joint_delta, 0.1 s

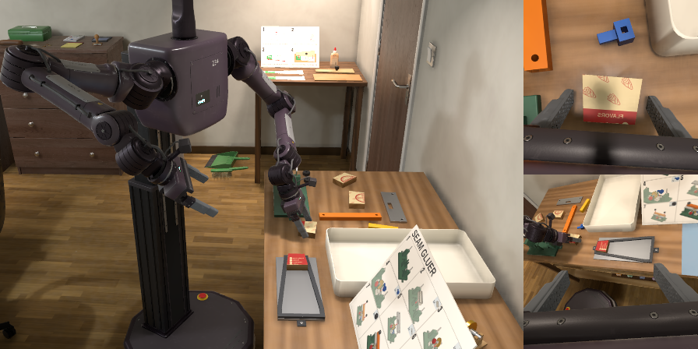R joints 49 120 -64 122 -28 45 -100, 384 -359 1149, 39 66 -64, 70 -66 -25, 110. L joints 21 41 -68 103 -24 -70 -69, 417 148 803, 42 15 -89, 33 -94 0, 95. Torso joints 832. Base. Camera 1053 -1237 1740, -46 77 -44, 86 51 1

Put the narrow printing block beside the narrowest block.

L499501503501498500500462
